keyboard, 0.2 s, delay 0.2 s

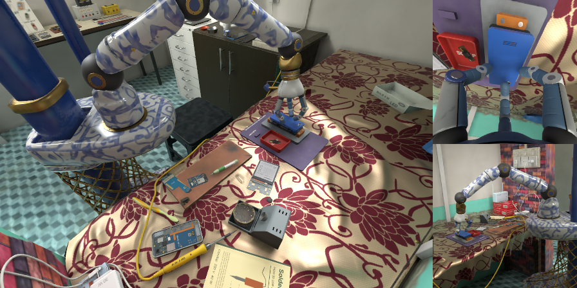R 252 474 593, 13 96 -25, 93 -3 37, 41, tips 0 -33 146, 25 23 146, -15 9 141. Base. Camera 541, -5 71 70, 100 6 0

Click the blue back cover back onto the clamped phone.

> a2 f1 s2 x15
